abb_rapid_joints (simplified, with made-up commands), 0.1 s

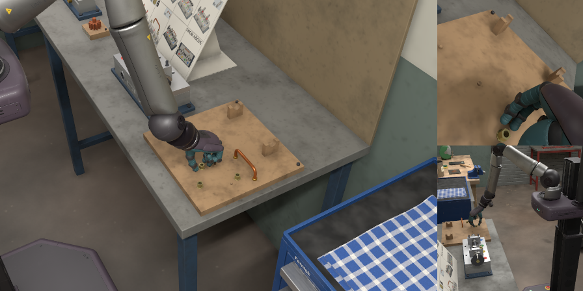R joints 36 63 -10 98 -77 -36 37, 479 -263 17, -1 0 -100, 99 15 -1, 23, tips 15 28 125, 24 66 126, 6 66 125, -10 41 66, -22 39 59. Torso joints 853. Base. Camera -12 -1066 971, 41 60 -69, 84 -53 3
MoveAbsJ [35.6,62.6,-10.1,98.3,-77.3,-36.0,36.6], v10, fine, tool0;
g_MoveTo 22.8;
Set_thumb [15.1,28.1,124.6];
Set_index [24.0,66.0,125.5];
Set_middle [6.1,65.9,125.2];
Set_ring [-9.5,40.6,66.2];
Set_little [-21.7,39.2,59.1];
Set_torso [852.8];
Set_base [0.0,0.0,0.0];

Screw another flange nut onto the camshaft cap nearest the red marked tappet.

MoveAbsJ [35.6,62.9,-10.0,98.2,-76.8,-35.9,36.3], v20, fine, tool0;
g_MoveTo 20.1;
Set_thumb [15.1,31.1,124.5];
Set_index [24.0,63.0,125.5];
Set_middle [6.1,63.5,125.1];
Set_ring [-9.5,40.6,66.3];
Set_little [-21.4,39.2,58.6];
